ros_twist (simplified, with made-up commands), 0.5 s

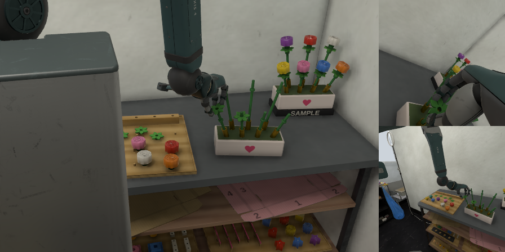R 472 -420 165, 25 -26 -93, 63 -69 36, 26, tips 15 22 124, 24 58 126, 7 68 125. Base. Camera -433 -96 669, 83 -23 -51, -26 -97 2

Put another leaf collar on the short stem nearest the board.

twist: {linear: {x: 0.005, y: -0.012, z: -0.030}, angular: {x: 0.06, y: -0.07, z: -0.07}}
gripper: {position: 0.012}
thumb: {thumb_x: 0.000, thumb_y: 0.000, thumb_z: 0.000}
index: {index_x: 0.000, index_y: 0.000, index_z: 0.000}
middle: {middle_x: 0.000, middle_y: 0.000, middle_z: 0.000}
cmd_vel: {linear: {x: 0.000, y: 0.000}, angular: {z: 0.000}}
